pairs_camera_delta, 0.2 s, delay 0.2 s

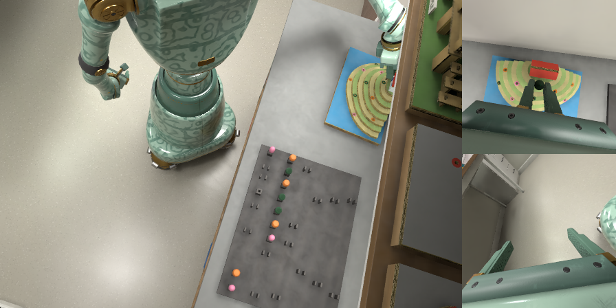R -513 -381 1596, -17 -61 77, 81 36 47, 110. L 515 -264 1171, 30 50 81, -41 84 -36, 19. Base. Camera 1945, 11 -34 -93

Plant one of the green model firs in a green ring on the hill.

R: position x=+0 y=+0 z=+0 | L: position x=+0 y=+8 z=+19 rotation rx=+0.8 ry=-1.3 rz=+0.6 grip=-2 | base forward=+0 left=+0 turn_left=+0.0
